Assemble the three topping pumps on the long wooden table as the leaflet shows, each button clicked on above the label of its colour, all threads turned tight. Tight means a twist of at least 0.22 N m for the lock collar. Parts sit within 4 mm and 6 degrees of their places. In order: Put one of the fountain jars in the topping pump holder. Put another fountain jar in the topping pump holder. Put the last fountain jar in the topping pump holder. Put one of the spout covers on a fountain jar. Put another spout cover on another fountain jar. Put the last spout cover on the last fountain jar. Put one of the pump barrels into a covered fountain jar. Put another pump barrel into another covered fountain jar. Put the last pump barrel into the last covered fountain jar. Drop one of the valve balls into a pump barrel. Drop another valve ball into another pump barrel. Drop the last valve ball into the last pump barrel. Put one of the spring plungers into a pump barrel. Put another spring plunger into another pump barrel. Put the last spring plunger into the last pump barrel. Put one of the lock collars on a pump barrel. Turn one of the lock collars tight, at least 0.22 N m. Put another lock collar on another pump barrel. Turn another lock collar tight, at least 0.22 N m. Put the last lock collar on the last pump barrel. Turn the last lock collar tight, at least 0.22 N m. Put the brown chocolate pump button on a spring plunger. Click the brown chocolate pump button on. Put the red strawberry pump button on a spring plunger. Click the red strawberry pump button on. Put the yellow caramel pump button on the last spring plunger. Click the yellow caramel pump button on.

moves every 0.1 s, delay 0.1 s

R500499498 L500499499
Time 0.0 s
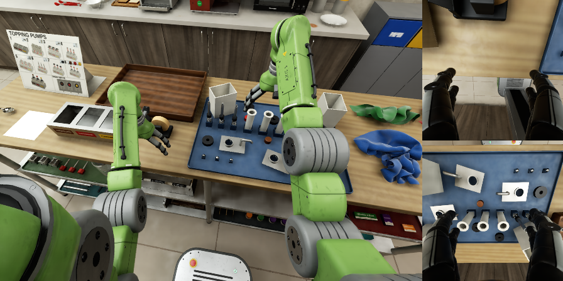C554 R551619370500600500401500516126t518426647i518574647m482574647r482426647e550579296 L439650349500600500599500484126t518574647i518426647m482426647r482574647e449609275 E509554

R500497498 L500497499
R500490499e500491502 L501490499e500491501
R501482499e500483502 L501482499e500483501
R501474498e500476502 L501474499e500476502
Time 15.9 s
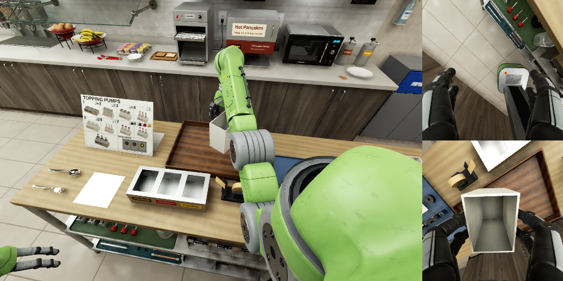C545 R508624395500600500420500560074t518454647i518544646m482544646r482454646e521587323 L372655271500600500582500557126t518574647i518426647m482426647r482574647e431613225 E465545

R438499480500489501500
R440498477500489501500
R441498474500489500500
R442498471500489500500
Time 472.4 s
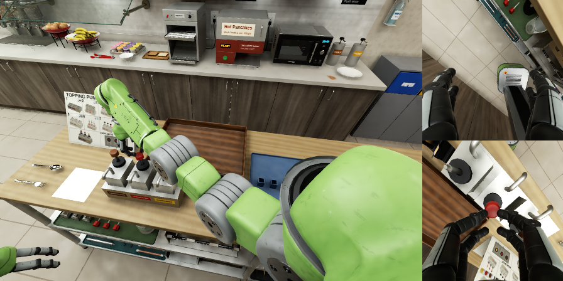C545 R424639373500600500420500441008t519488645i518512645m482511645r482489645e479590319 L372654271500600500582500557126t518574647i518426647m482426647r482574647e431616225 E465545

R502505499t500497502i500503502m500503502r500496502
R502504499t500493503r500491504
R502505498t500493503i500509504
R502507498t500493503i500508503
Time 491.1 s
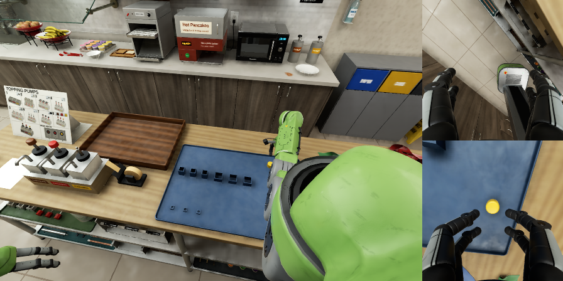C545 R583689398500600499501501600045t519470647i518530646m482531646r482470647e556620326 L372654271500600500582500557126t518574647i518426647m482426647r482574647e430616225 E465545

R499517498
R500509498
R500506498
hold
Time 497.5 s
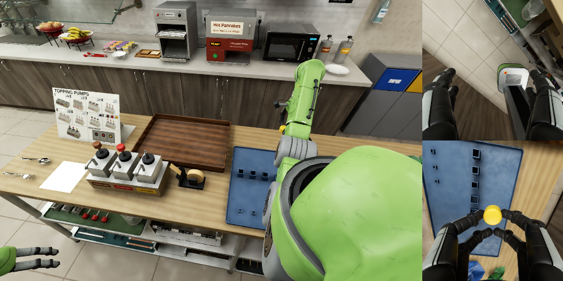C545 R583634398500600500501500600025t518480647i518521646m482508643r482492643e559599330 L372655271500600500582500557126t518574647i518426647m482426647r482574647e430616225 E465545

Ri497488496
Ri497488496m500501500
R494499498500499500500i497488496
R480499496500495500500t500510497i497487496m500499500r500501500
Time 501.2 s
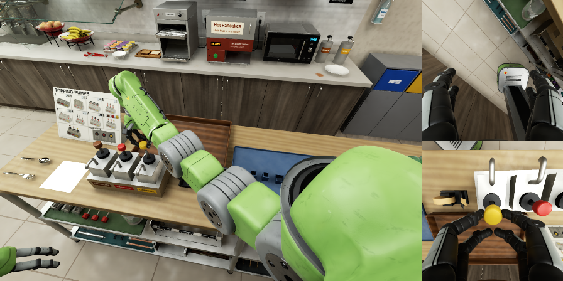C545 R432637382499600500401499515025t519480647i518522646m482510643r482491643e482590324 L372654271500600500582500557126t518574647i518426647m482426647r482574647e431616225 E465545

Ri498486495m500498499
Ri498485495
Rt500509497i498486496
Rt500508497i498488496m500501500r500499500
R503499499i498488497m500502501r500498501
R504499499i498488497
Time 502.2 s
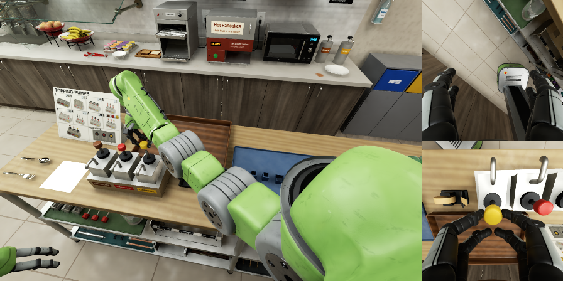C545 R432637382499600500401499515025t519480647i518521646m482510643r482491643e482591324 L372654271500600500582500557126t518574647i518426647m482426647r482574647e431616225 E465545

R502505498500499499500t500510497i498486495m500498499r500502499
R502512498i498485495
R502513498i498485495r500502500
R502510499i498485495
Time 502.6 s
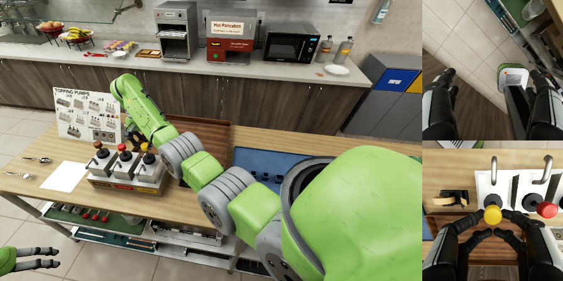C545 R433641382501600500401501514025t519480647i518521646m482508642r482492642e482592324 L372654271500600500582500557126t518574647i518426647m482426647r482574647e431616225 E465545

R502507499i498486495
R502505499t500509497i498487496m500501500r500499500
R502505498i498488496r500498501
R502504498i498488496m500502501
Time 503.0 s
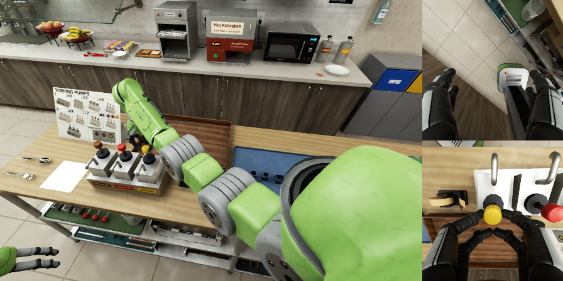C545 R433644382500600500401500514025t519480647i518521646m482509642r482492642e483594324 L372654271500600500582500557126t518574647i518426647m482426647r482574647e431616225 E465545

R502503499i498488496
Ri498488496
Ri498488496
Ri498488496
Ri498488496
Ri498488496
Ri498488496
Ri498487496m500499500
Rt500507498i498489497
Rt500503499i499495499m500499500
Rt500499500i500501500m500501500
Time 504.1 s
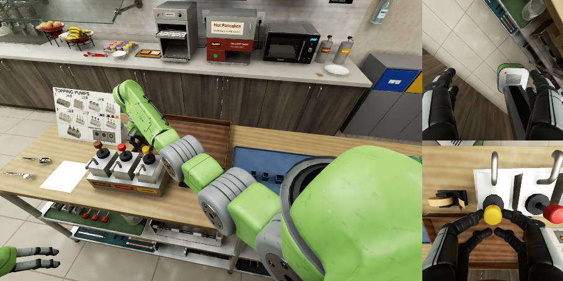C545 R433645382500600500401500514025t519480647i518521646m482510643r482491643e483594324 L372654271500600500582500557126t518574647i518426647m482426647r482574647e431616225 E465545

Rt500499500i500501500m500502500r500499500
Rt500498500i500502500m500503500r500497500
Rt500498500i500502500m500504500r500497500
R501499498t500496500i500504500m500506501r500494501
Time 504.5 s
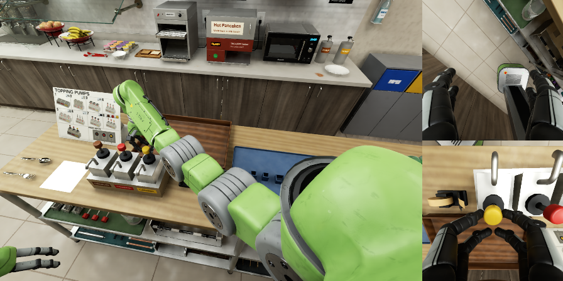C545 R433645382500600500401500514030t519478647i518524646m482511643r482490643e483594324 L372654271500600500582500557126t518574647i518426647m482426647r482574647e431616225 E465545

Rt500495500i500505500m500512502r500487502
Ri500503500m500512503r500487503
Ri500501500m500510502r500489502
Rt499499500
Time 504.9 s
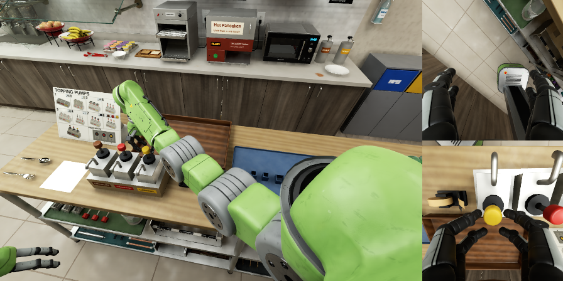C545 R432645381500600500401500514039t519473647i518528647m482523646r482478645e483595324 L372654271500600500582500557126t518574647i518426647m482426647r482574647e431616225 E465545

R502494500r500496501
R502489500m500502501
R501485500
R502487499
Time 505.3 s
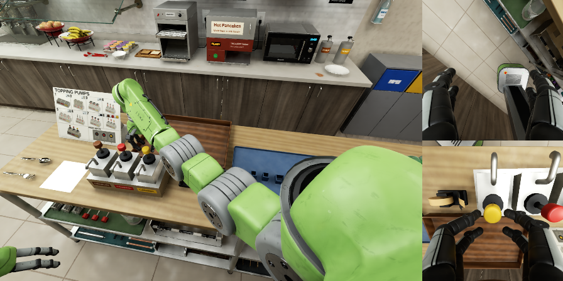C545 R432643382500600500401500514039t518472647i518528647m482527646r482473647e482593324 L372654271500600500582500557126t518574647i518426647m482426647r482574647e431616225 E465545

R502490499
hold
hold
hold
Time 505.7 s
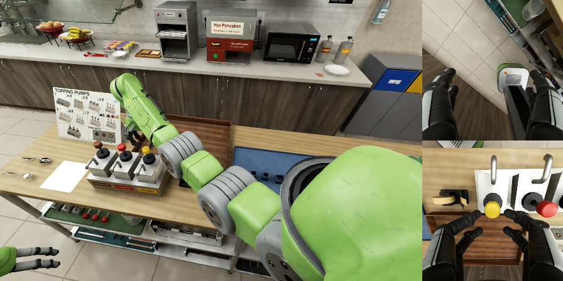C545 R432639382500600500401500514039t518472647i518528647m482528647r482473647e482591324 L372654271500600500582500557126t518574647i518426647m482426647r482574647e431616225 E465545

Rt500505500i500496500m500495500r500505500
Rt500510500i500490500m500489500r500510500
Rt500512500i500488500m500488500r500512500
Rt500503499i500496499m500495499r500504499
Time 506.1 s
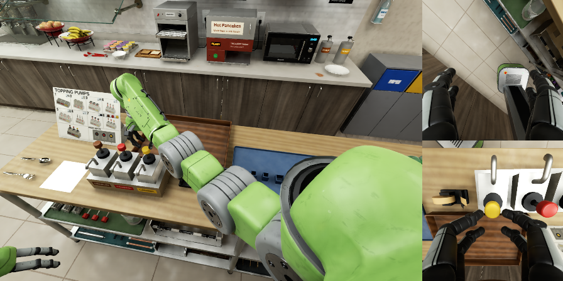C545 R432639382500600500401500514023t518481647i518520647m482519647r482481647e482591324 L372654271500600500582500557126t518574647i518426647m482426647r482574647e431616225 E465545

Rt500510497i500486496m500485495r500514495
Rt500502500i500497500m500497500r500503500
Rt500507498i500491497m500491497r500509497
Rt500498501i500503502m500504502r500496502
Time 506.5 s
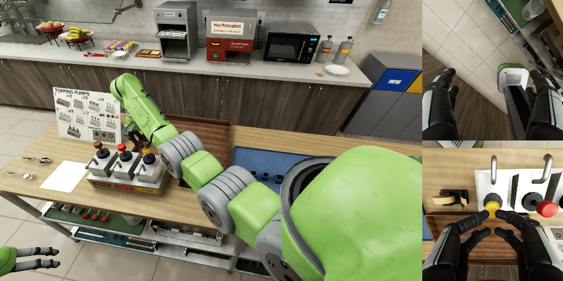C545 R432639382500600500401500514009t518487646i518512645m482511645r482488645e482591324 L372654271500600500582500557126t518574647i518426647m482426647r482574647e431616225 E465545

R501500499i500502501r500497501
R501502499t500497502r500496502
R502504499i500501501
R502505498i500501501
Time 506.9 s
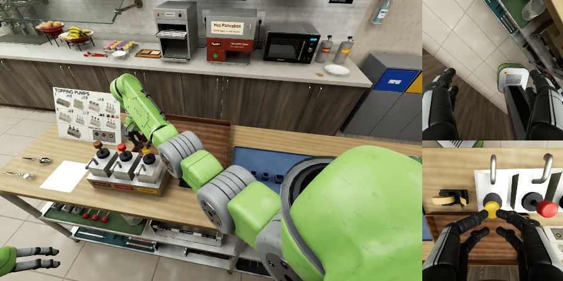C545 R432640382500600500401500514012t518485647i518513646m482514646r482486646e482591324 L372654271500600500582500557126t518574647i518426647m482426647r482574647e431616225 E465545

R503506498
R503508499
R503509499i500501501
R503510499i500502502
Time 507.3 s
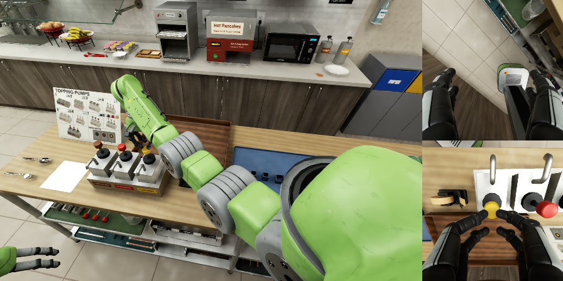C545 R432641383499600500401499514012t518485647i518513645m482514646r482486646e482592325 L372655271500600500582500557126t518574647i518426647m482426647r482574647e430616226 E465545

R503512499
Rt501501499
hold
Ri500503503
Rt500501500i500504503
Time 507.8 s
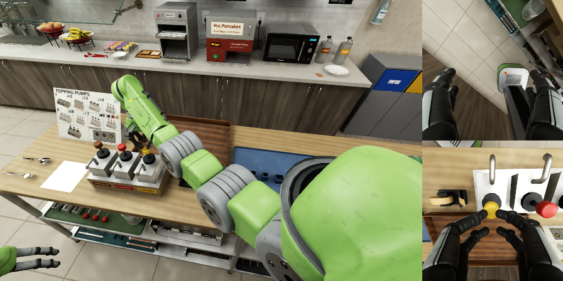C545 R431641383499600500401499514013t519484646i518513645m482514646r482486646e482591326 L372655271500600500582500557126t518574647i518426647m482426647r482574647e430616226 E465545

Rt500504498i500498500m500495498r500505498
Rt500506498i500495499m500491497r500508497
R504509498502500498500t500505498i500496499m500493498r500506498
R503503497507500497500t500499500i500502501m500504501r500496501
R503497496513500497500t500491500i500511502m500516502r500484502
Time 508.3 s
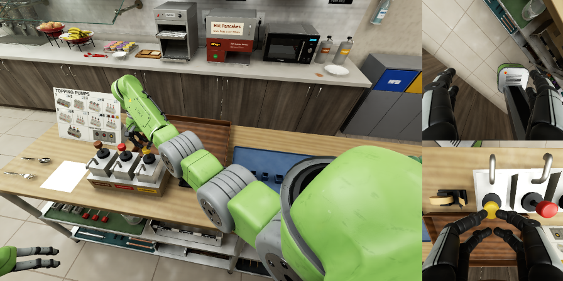C545 R432641383500600502401499514013t519484646i518513644m482507644r482492644e482593324 L372655271500600500582500557126t518574647i518426647m482426647r482574647e430616226 E465545

R503492495517500497500t500487500i500516502m500521502r500480502
R502491494520500496500t500488501i500517502
R501493493523500496500i500510501
R501498493525500496500t500498500i500503500
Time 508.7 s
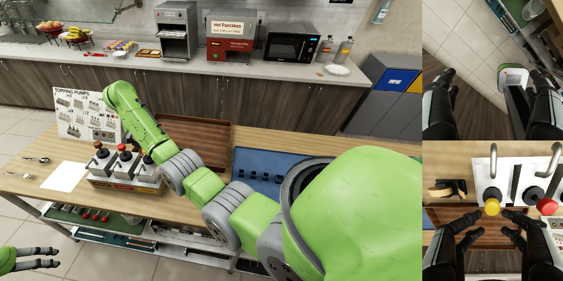C545 R432638381504597526401500514040t519472647i518528647m482527647r482473646e482605312 L372654270500600500582500557126t518574647i518426647m482426647r482574647e431616225 E465545

R501501494525500496500
R500503495522500496500
R500506496517501497500
R501508498511501498500
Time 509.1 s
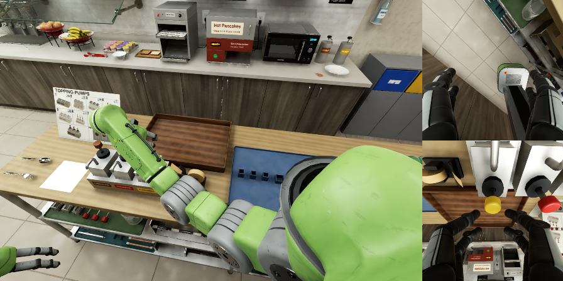C545 R432638381508583555401500514042t519471646i518529646m482529647r482471646e484617302 L372654271500600500582500557126t518574647i518426647m482426647r482574647e430616226 E465545

R502511499505500499500
R502510499
R502507499
hold
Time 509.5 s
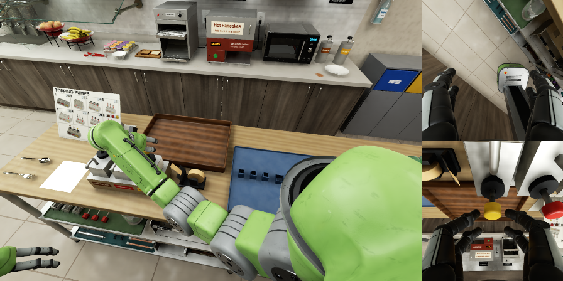C545 R432642380509579561401501514042t519471646i518529646m482529647r482471646e485620300 L372654271500600500582500557126t518574647i518426647m482426647r482574647e431616225 E465545

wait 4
R501499500
hold
hold
hold
Rt500504500i500496500m500496500r500504500
Rt500509500i500490500m500490500r500510500
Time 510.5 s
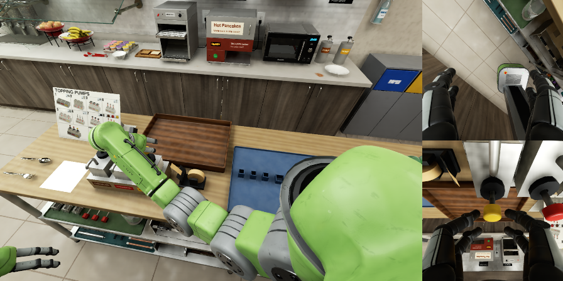C545 R432642380509579561401501514042t519471646i518529646m482529647r482471646e485620300 L372654271500600500582500557126t518574647i518426647m482426647r482574647e431616225 E465545

Rt500501500i500497500m500497500r500503500
Rt500506499i500491498m500490498r500509498
Rt500499500i500497500m500497500r500502500
Rt500499500i500496500m500496500r500504500
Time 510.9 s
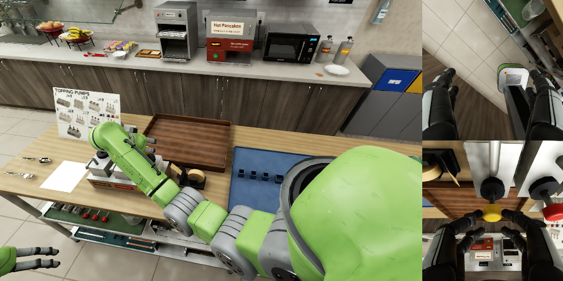C545 R432642380509579561401501514029t519477646i518522646m482521646r482479646e485620300 L372654271500600500582500557126t518574647i518426647m482426647r482574647e431616225 E465545

Rt500502500i500497499m500498500r500501500
Rt500508498i500489496m500491497r500509497
Rt500514496i500482493m500484493r500516494
Rt500513495i500481493m500485493r500515494
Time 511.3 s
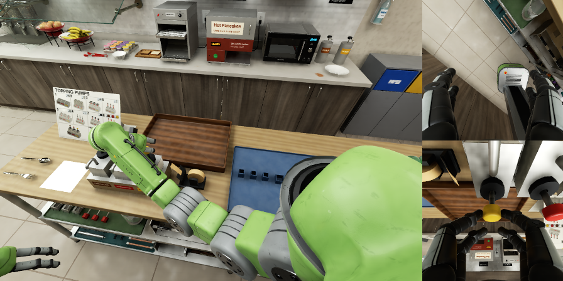C545 R432642380510579561401501514027t519478646i518520646m482512643r482488643e485620300 L372654271500600500582500557126t518574647i518426647m482426647r482574647e431616225 E465545

Rt500515495i500480493m500489496r500511496
R501499500i500480493
R501498500
R501494499
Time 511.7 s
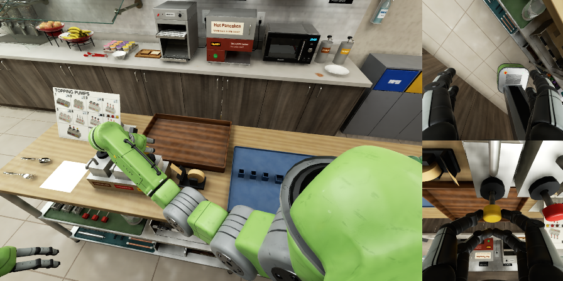C545 R432642381510579561401501514025t519479646i518520646m482506641r482493642e485620300 L372654271500600500582500557126t518574647i518426647m482426647r482574647e431616225 E465545

R502490499
R502488499
R502490500
R501492499
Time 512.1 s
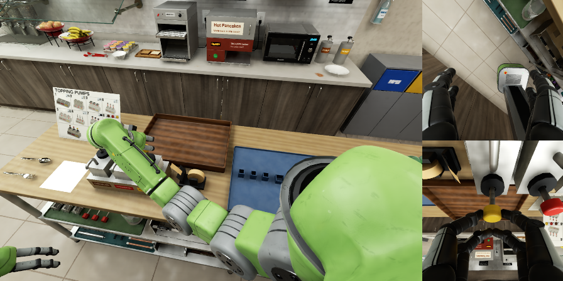C545 R432638381509579561401501514025t519479646i518520646m482506642r482493642e484619301 L372654271500600500582500557126t518574647i518426647m482426647r482574647e431616225 E465545

R501495499
hold
hold
hold
hold
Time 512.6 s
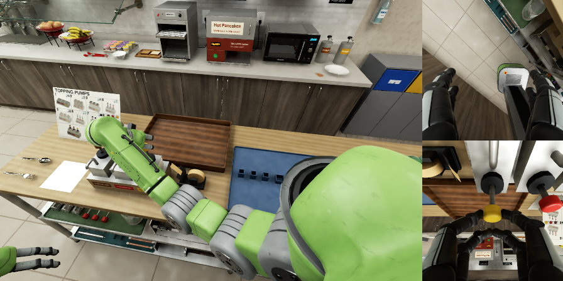C545 R432638380509579561401501514025t519479646i518520646m482506642r482493642e484618301 L372654271500600500582500557126t518574647i518426647m482426647r482574647e431616225 E465545

hold
R502505500
R502511500
R502513499
R501508499
R501503499
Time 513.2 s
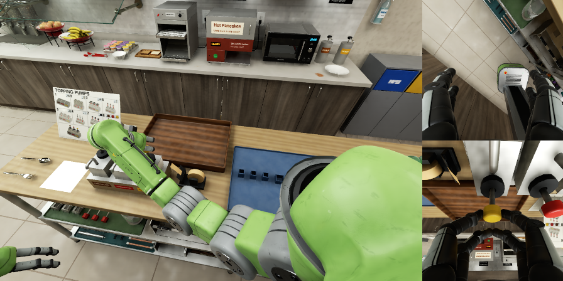C545 R432642381510579561401501514025t519479646i518520646m482506642r482493642e485620300 L372654271500600500582500557126t518574647i518426647m482426647r482574647e431616225 E465545

hold
hold
hold
Rt500513496i500481493
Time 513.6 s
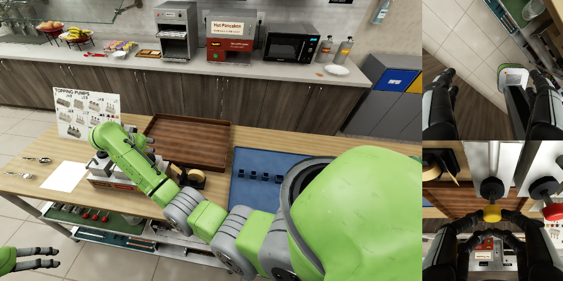C545 R432642381509579561401501514025t519479646i518520646m482506642r482493642e485620300 L372654271500600500582500557126t518574647i518426647m482426647r482574647e431616225 E465545

R502500499t500506498i500490497m500498499r500503499
Rt500500499i500500501m500501500r500499500
Rt500499500i500501500
Rt500499500i500502500m500502500r500498500
Rt500498500i500502499m500502500r500498500
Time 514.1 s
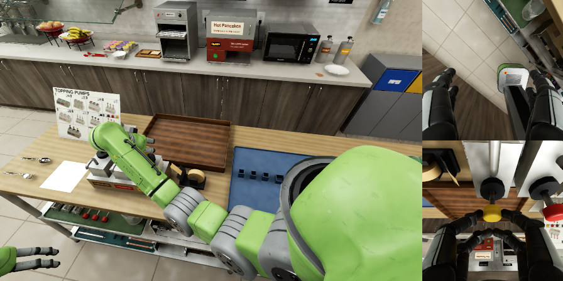C545 R432642381509579561401501514030t519477646i518522647m482507642r482492642e485620300 L372654271500600500582500557126t518574647i518426647m482426647r482574647e431616225 E465545

Rt500497499i500503499m500503500r500497500
Rt500491500i500509500m500517503r500484503
Rt500491501i500509501m500521504r500480504
Rt500494501m500519504r500481504
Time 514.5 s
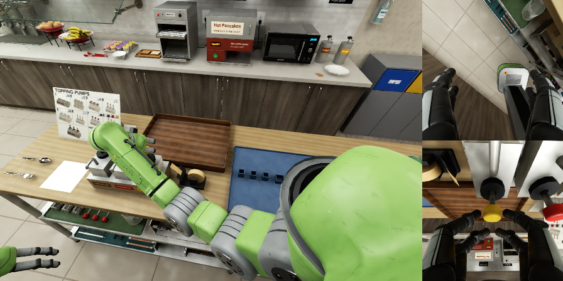C545 R432642381509579561401501514044t519469646i518529646m482520644r482480645e485620300 L372654271500600500582500557126t518574647i518426647m482426647r482574647e431616225 E465545

Rm500512502
Rr500494501
Rm500503500r500497500
R501490500
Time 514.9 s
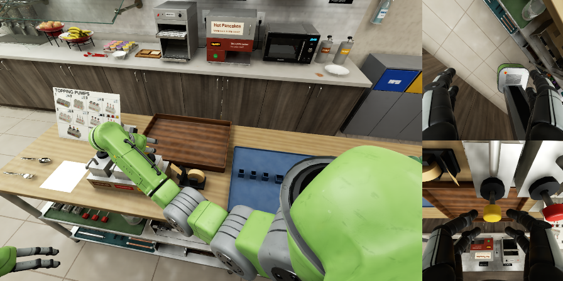C545 R432642381509579561401501514049t519467647i518532647m482532646r482468647e485620300 L372654271500600500582500557126t518574647i518426647m482426647r482574647e431616225 E465545

R501476500
R504466498494500501500m500501500
R508464494483500503500
R512470492472500504500
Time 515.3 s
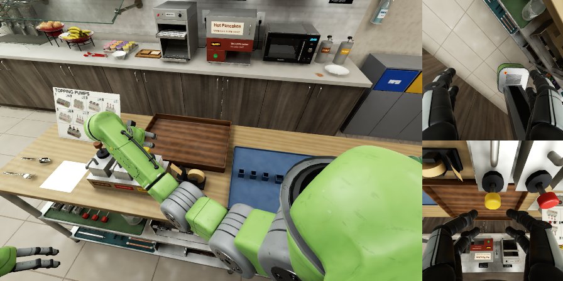C545 R433631379508585553401501514049t519467647i518532647m482533646r482467647e483613304 L372655271500600500582500557126t518574647i518426647m482426647r482574647e431616226 E465545

R514482490464500505500
R514492490466500505500
R512496492472500505500
R509498493480500503500
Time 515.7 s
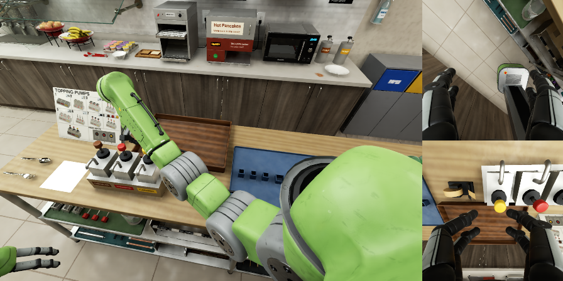C545 R437627374502599512401500514049t519467647i518532647m482533646r482467647e485596316 L372654271500600500582500557126t518574647i518426647m482426647r482574647e430616225 E465545

R506497495488501502500
R503497496494501501500
R502498497
hold
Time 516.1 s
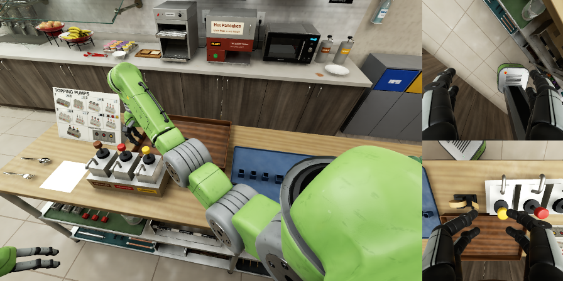C545 R438627373500600500401500514049t519467647i518532647m482533646r482467647e486592319 L372654271500600500582500557126t518574647i518426647m482426647r482574647e431616225 E465545

hold
hold
hold
hold
hold
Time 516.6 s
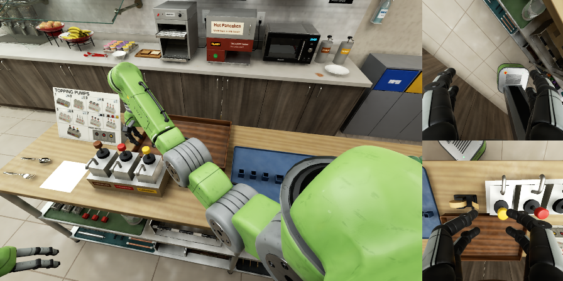C545 R438627373500600500401500515049t519467647i518532647m482533646r482467647e486592319 L372654271500600500582500557126t518574647i518426647m482426647r482574647e431616225 E465545

hold
hold
hold
hold
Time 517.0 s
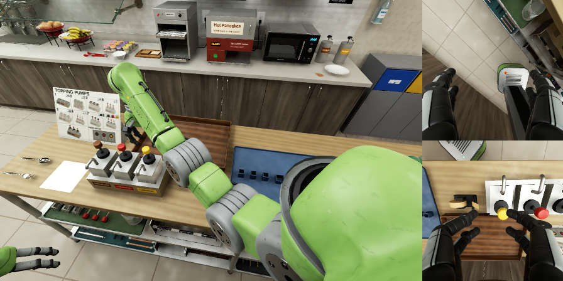C545 R439627373500600500401500515049t519467647i518532647m482533646r482467647e486592319 L372654271500600500582500557126t518574647i518426647m482426647r482574647e431616225 E465545

hold
hold
hold
hold
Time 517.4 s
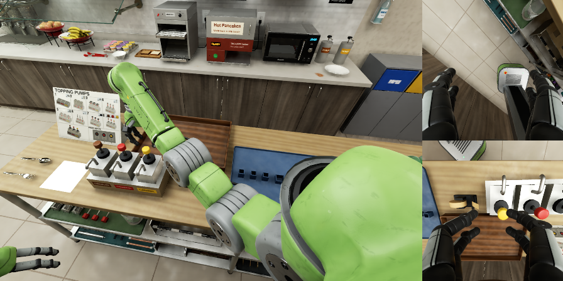C545 R439627373500600500401500515049t519467647i518532647m482533646r482467647e486592319 L372654271500600500582500557126t518574647i518426647m482426647r482574647e431616225 E465545

done
